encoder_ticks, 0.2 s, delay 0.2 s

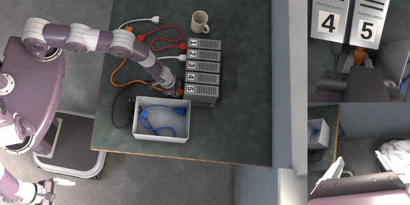R joints 67 -9 47 126 90 41 18, 294 -366 307, 68 7 -73, 17 -98 7, 94. L joints 2 86 -11 79 -12 6 15, 610 215 46, 35 4 -94, 10 -100 0, 29. Torso joints 888. Base. Camera 608 -397 1675, -6 31 -95, 98 19 0
2806,1950,2583,3478,3070,2509,2252,94,2073,3022,1926,2942,1911,2119,2220,29,888,0,0,2048

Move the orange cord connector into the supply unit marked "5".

2798,1950,2584,3476,3076,2506,2254,94,2075,3075,1903,2837,1987,2190,2143,0,888,0,0,2048
